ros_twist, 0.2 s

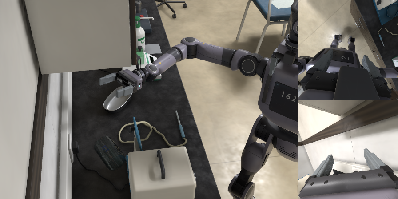R 566 -601 1203, 97 -19 18, -19 -98 -2, 94. L 276 -46 1331, 0 0 -100, 0 -100 0, 94. Camera 1410 218 2161, -60 -45 -66, -60 80 0

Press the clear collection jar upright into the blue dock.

right_twist: {linear: {x: 0.004, y: -0.098, z: -0.168}, angular: {x: 0.84, y: -0.22, z: -0.54}}
right_gripper: {position: 0.094}
left_twist: {linear: {x: 0.000, y: 0.000, z: 0.000}, angular: {x: 0.00, y: 0.00, z: 0.00}}
left_gripper: {position: 0.094}
